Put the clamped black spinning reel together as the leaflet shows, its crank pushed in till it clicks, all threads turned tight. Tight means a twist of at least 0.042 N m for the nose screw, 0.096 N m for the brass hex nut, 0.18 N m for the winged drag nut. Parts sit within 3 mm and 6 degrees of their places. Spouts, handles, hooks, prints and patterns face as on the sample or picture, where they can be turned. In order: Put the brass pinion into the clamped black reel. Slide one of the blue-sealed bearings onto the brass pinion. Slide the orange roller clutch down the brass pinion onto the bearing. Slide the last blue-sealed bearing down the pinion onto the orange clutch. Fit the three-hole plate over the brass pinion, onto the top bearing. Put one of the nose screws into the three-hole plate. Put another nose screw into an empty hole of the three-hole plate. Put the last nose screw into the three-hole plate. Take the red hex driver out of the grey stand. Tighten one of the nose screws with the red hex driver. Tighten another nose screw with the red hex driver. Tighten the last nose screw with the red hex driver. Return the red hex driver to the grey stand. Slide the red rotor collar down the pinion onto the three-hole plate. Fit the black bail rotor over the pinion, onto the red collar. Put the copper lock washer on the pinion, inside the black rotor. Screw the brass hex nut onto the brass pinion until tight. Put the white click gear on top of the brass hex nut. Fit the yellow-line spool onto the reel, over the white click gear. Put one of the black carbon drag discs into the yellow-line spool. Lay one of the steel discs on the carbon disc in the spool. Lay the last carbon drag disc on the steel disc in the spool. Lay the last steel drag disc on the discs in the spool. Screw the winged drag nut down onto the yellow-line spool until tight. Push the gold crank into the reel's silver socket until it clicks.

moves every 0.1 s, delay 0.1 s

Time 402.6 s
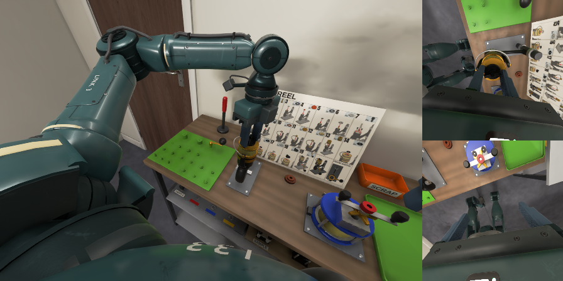C540 R576546263500600500579500439110e617504202 L529570329499600500587501550034e455518342 E537540

L500500500500554500500
L500500500500554500500
L500500499500554500500e500504501
L500500499500554500500
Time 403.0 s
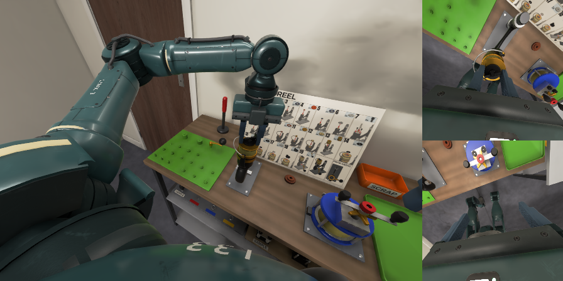C540 R576546263500600500579500439110e617504202 L529570330499600500595501470034e455522343 E537540

L500500499500554500500
L500500500499555500500
L500500499499555500500e500504501
L500500499500555500500
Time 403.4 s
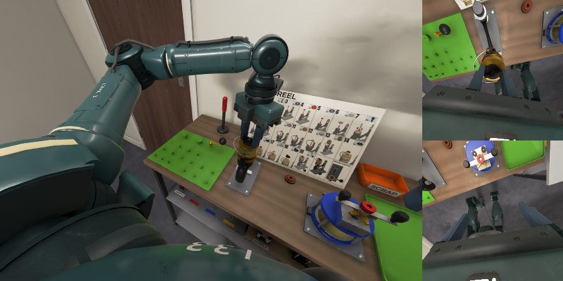C540 R576546263500600500579500439110e617504202 L529570330499600500543500410034e456524344 E537540

L500501499500554500500
L500501499499554500500
L500501499499555500500e500505501
L500501499499554500500
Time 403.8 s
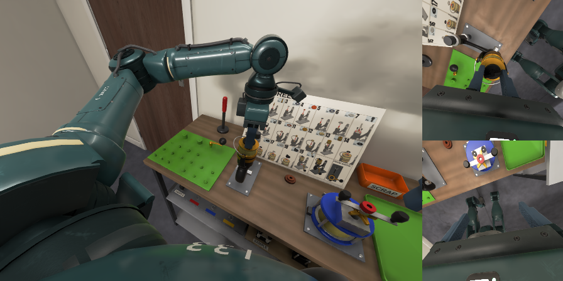C540 R576546263500600500579500439110e617504202 L529570330500600500462500408034e456527345 E537540

L500501499499555500500
L500501499499555500500
L500501499500554500500e500505501
L500501499500555500500
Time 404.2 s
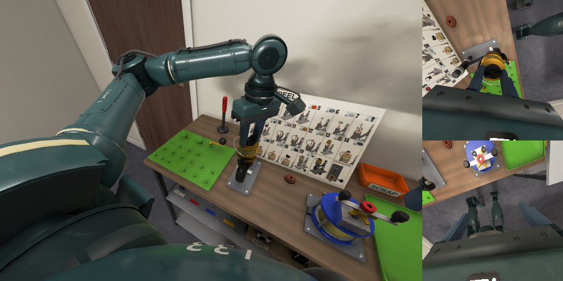C540 R576546263500600500579500439110e617504202 L529570330500600500406500465034e457529345 E537540

L500501499500554500500
L500501499500554500500e502502500
L500501499500554500500
L500501499500554500500
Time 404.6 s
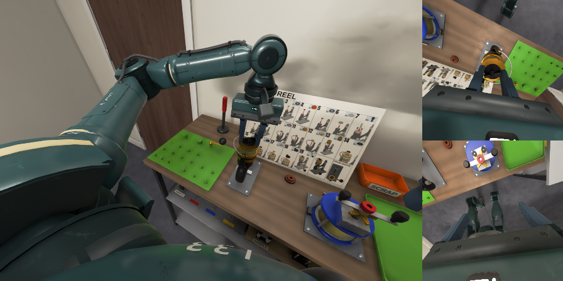C540 R576546263500600500579500439110e617504202 L529570330500600500411500546034e457531345 E537540

L500501499500554500500
L500501499500555500500e502502500
L500501499500550500510
L500501499500531500500
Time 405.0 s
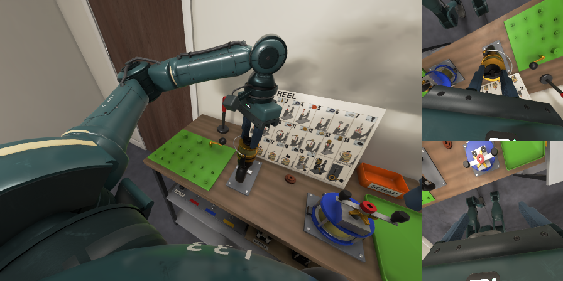C540 R576545263500600500579500439110e617504202 L529570330500600500474500596034e457533346 E537540

L500501499500511500500
L500500500
L500500501500496500500
L500499501500477500500
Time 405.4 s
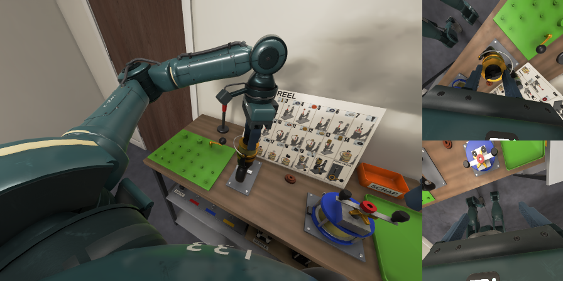C540 R576545263500600500579500439110e617504202 L529570329500600499502501600044e458533346 E537540

L500499500500456501500
L500500500500447501500
L501500500500446500500e499493499
L500500500500446500500
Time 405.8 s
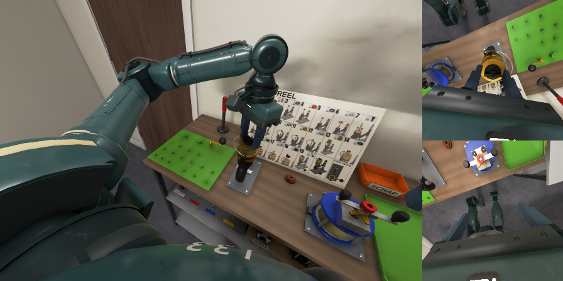C540 R576545263500600500579500439110e617504202 L529570329499600499449500586044e458533346 E537540

L500500500500446500500
L500501500500445500500
L500500500500445500500e498493499
L500500500500446500500
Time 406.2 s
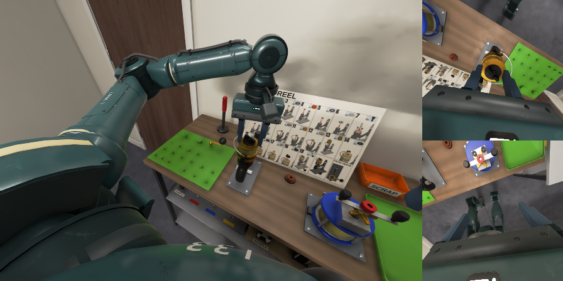C540 R576545263500600500579500439110e617504202 L529570329500600499402500520044e457531345 E537540

L500500500500446500500
L499500500500446501500
L500500500500446500500e499493499
L500500500500446500500
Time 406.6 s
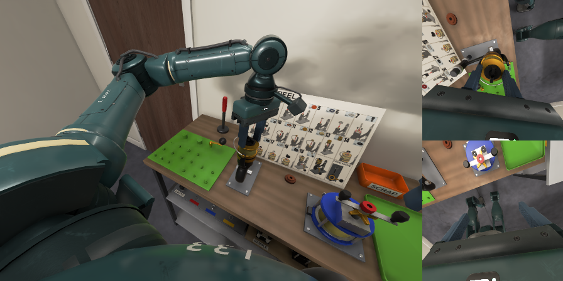C540 R576546263500600500579500439110e617504202 L529570329500600500418500442044e456529345 E537540

L500500500500446500500
L500500500500445500500e500493498
L500500500500446500500
L500499500500446500500
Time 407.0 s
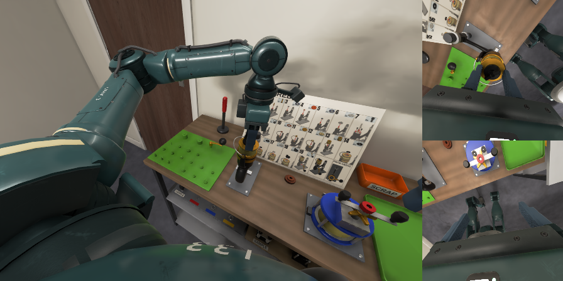C540 R576546263500600500579500439110e617504202 L529570329500600500488500401044e456526344 E537540

L500500500499446500500e498494499
L500500500499446500500
L500500500500445500500
L500500500500445500500e499493498
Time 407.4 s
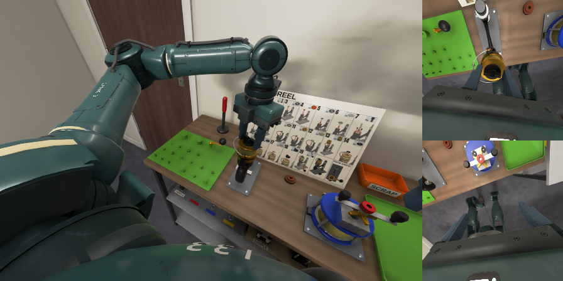C540 R576546263500600500579500439110e617504202 L529570329499600499564500423044e456524344 E537540

L500500500500446500500
L500500500500446500500
L500500500500446500500e498493498
L500500500500446500500
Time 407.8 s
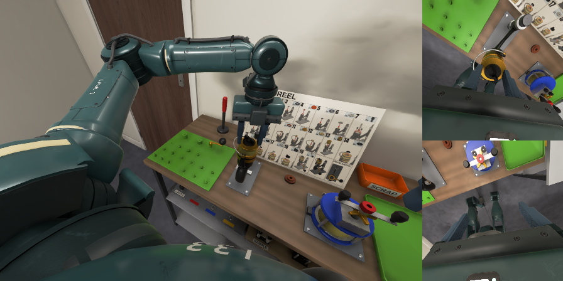C540 R576546263500600500579500439110e617504202 L529570329500600500600500496044e455521343 E537540

L500500500500446500500
L500500500500446500500e500491497
L500500500500449500500
L500500500500468500500
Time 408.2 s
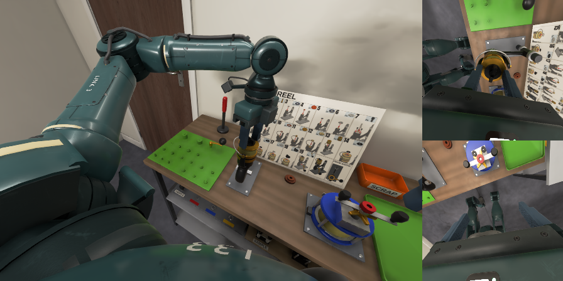C540 R576546263500600500579500439110e617504202 L529570329500600500571501571044e455517342 E537540

hold
hold
hold
L500499500
L500499500500500500460
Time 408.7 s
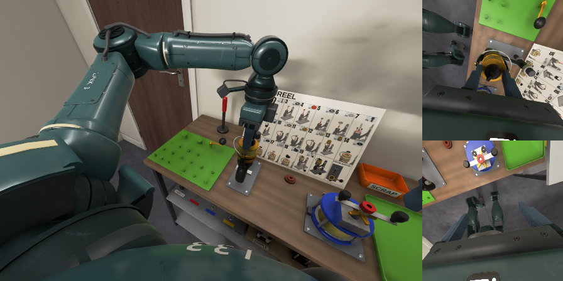C540 R576546263500600500579500439110e617504202 L529570330500600500548500588044e455516342 E537540

L500499500500500500460
L500500500500500500460
hold
L500500500500504500500
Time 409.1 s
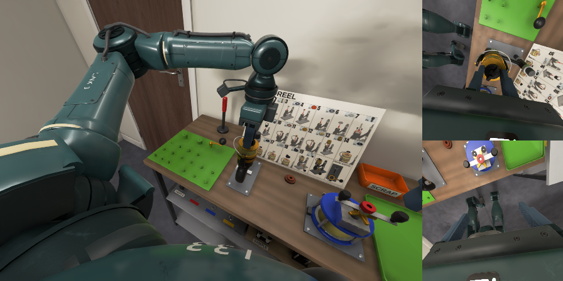C540 R576546263500600500579500439110e617504202 L529570330500600500548500588034e455516342 E537540

L500500500500523500500
L500500500500543500500
L500500500500552500500e500506502
L500500500500555500500
